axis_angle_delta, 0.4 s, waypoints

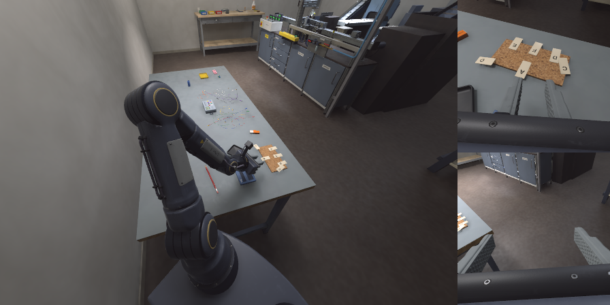R 322 -332 295, 91 25 -34, 27 -96 2, 110. L 484 244 82, 83 -19 -52, -25 -97 -6, 31. Camera 32 51 658, 52 43 -74, 64 -77 0

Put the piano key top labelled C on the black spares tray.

right position: 0.0 -0.1 0.0; rotation: 0.49 -0.47 0.73 0.1
left position: 4.6 -8.6 -1.7; rotation: 0.22 0.73 0.65 6.7
